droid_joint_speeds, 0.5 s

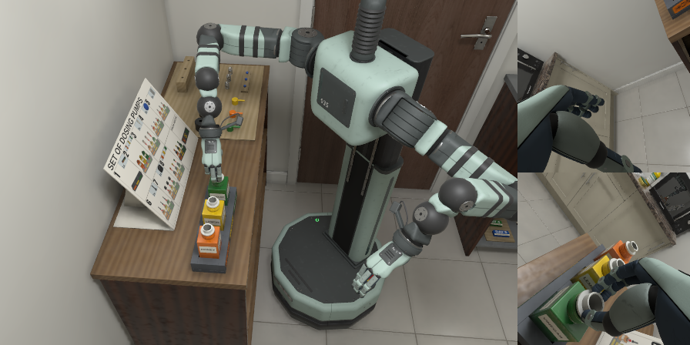R joints 93 47 88 112 54 3 -83, 469 -92 158, -2 -2 -100, 52 85 -2, 21, tips 13 22 105, 20 56 106, 5 56 106, -8 34 51. L joints 130 113 76 132 81 7 -74, 341 419 192, 1 0 -100, -100 6 -1, 81, tips 13 10 103, 18 -89 104, 3 -89 105, -11 -90 102. Torso joints 776. Base. Camera 831 685 1067, -38 -57 -73, -84 55 0

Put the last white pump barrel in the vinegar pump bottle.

[-0.01, 0.00, -0.01, 0.00, -0.01, 0.01, -0.01, 0.77, 0.000, -0.004, 0.001, 0.000, 0.000, 0.000, 0.000, 0.000, 0.000, 0.000, 0.000, 0.003, 0.00, 0.00, 0.00, 0.00, 0.00, 0.00, 0.00, 0.00, 0.000, 0.000, 0.000, 0.000, 0.000, 0.000, 0.000, 0.000, 0.000, 0.000, 0.000, 0.000, 0.000, 0.000, 0.000, 0.000]
